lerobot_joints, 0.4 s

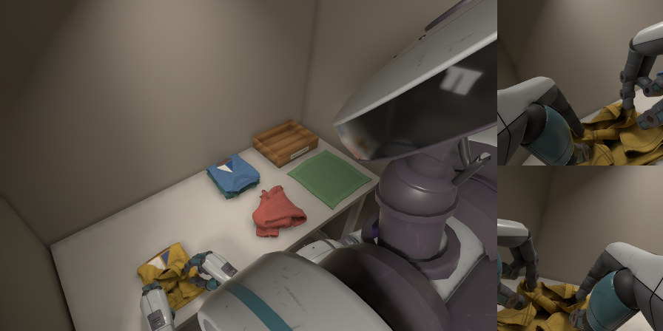R joints 31 29 -80 113 -64 -59 112, 475 130 828, 62 46 -63, 73 -5 68, 6, tips 21 39 153, 23 78 155, 9 54 92. L joints -19 17 1 123 22 -9 -1, 479 237 828, 67 -17 -72, -73 4 -68, 6, tips 21 -40 153, 23 -78 155, 9 -54 92. Torso joints 539. Base. Camera 1 269 1701, 58 -45 -68, -62 -78 -2
{"right_j1.pos": 31.1, "right_j2.pos": 29.3, "right_j3.pos": -80.3, "right_j4.pos": 112.6, "right_j5.pos": -63.8, "right_j6.pos": -59.5, "right_j7.pos": 112.4, "right_grip.pos": 5, "right_thumb_x.pos": 20.9, "right_thumb_y.pos": 39.4, "right_thumb_z.pos": 152.7, "right_index_x.pos": 23.5, "right_index_y.pos": 77.8, "right_index_z.pos": 154.6, "right_middle_x.pos": 8.8, "right_middle_y.pos": 53.9, "right_middle_z.pos": 91.6, "left_j1.pos": -19.2, "left_j2.pos": 17.4, "left_j3.pos": 1.2, "left_j4.pos": 122.8, "left_j5.pos": 22.0, "left_j6.pos": -8.9, "left_j7.pos": -0.9, "left_grip.pos": 5, "left_thumb_x.pos": 21.1, "left_thumb_y.pos": -39.5, "left_thumb_z.pos": 153.2, "left_index_x.pos": 23.4, "left_index_y.pos": -77.7, "left_index_z.pos": 155.1, "left_middle_x.pos": 8.6, "left_middle_y.pos": -54.1, "left_middle_z.pos": 91.7, "t1.pos": 539.1, "forward.pos": 0.0, "left.pos": 0.0, "turn_left.pos": 0.0}

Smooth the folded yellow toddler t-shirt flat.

{"right_j1.pos": 31.1, "right_j2.pos": 29.4, "right_j3.pos": -80.7, "right_j4.pos": 113.6, "right_j5.pos": -63.0, "right_j6.pos": -60.2, "right_j7.pos": 111.7, "right_grip.pos": 5, "right_thumb_x.pos": 21.0, "right_thumb_y.pos": 39.6, "right_thumb_z.pos": 153.7, "right_index_x.pos": 23.6, "right_index_y.pos": 76.6, "right_index_z.pos": 154.6, "right_middle_x.pos": 8.8, "right_middle_y.pos": 54.6, "right_middle_z.pos": 93.1, "left_j1.pos": -19.9, "left_j2.pos": 17.3, "left_j3.pos": 1.5, "left_j4.pos": 123.8, "left_j5.pos": 22.0, "left_j6.pos": -9.6, "left_j7.pos": -0.8, "left_grip.pos": 5, "left_thumb_x.pos": 21.1, "left_thumb_y.pos": -38.6, "left_thumb_z.pos": 153.3, "left_index_x.pos": 23.4, "left_index_y.pos": -76.3, "left_index_z.pos": 154.6, "left_middle_x.pos": 8.6, "left_middle_y.pos": -53.9, "left_middle_z.pos": 93.2, "t1.pos": 539.2, "forward.pos": 0.0, "left.pos": 0.0, "turn_left.pos": 0.0}
